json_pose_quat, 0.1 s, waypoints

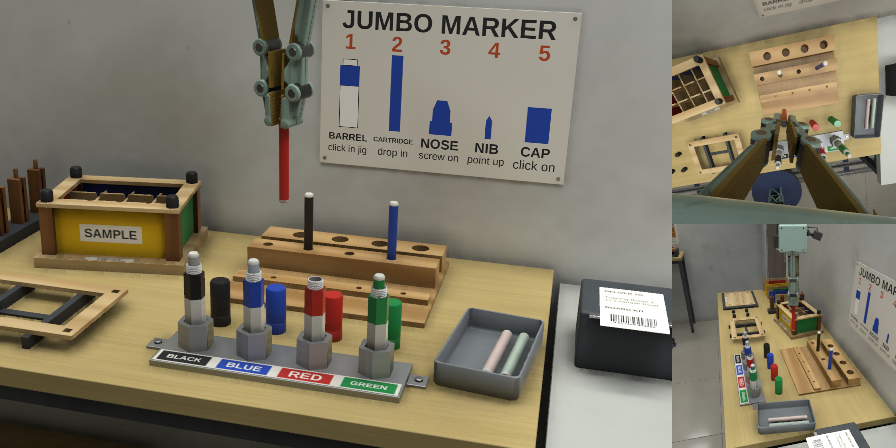R 921 -253 261, 2 0 -100, -32 -95 -1, 11. Camera -163 -594 508, 92 23 -33, 25 -97 2
{"arm": {"position": [0.921, -0.253, 0.261], "rotation": [0.002, -0.987, 0.163, -0.008], "gripper": 0.011}}

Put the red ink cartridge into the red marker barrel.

{"arm": {"position": [0.854, -0.288, 0.262], "rotation": [-0.001, -0.989, 0.145, -0.001], "gripper": 0.008}}
